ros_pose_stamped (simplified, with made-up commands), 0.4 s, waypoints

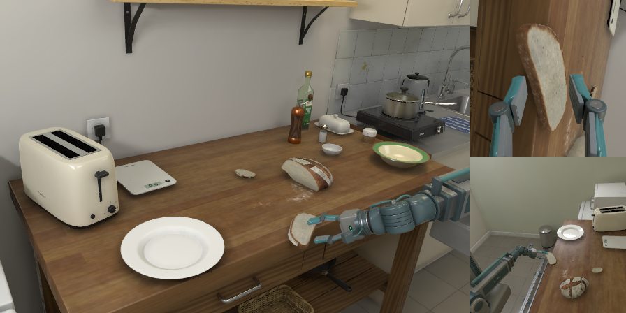R 297 572 31, 77 40 -49, 46 17 87, 45. Base. Camera -351 1373 684, 73 -55 -40, -58 -81 6
pose: {position: {x: 0.2975, y: 0.5721, z: 0.0314}, orientation: {x: 0.472, y: 0.723, z: 0.438, w: 0.250}}
gripper: {position: 0.0450}
base: {forward: 0.0000, left: 0.0000, turn_left: 0.000}

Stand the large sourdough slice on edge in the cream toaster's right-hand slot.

pose: {position: {x: 0.2800, y: 0.5716, z: 0.0106}, orientation: {x: 0.417, y: 0.602, z: 0.555, w: 0.395}}
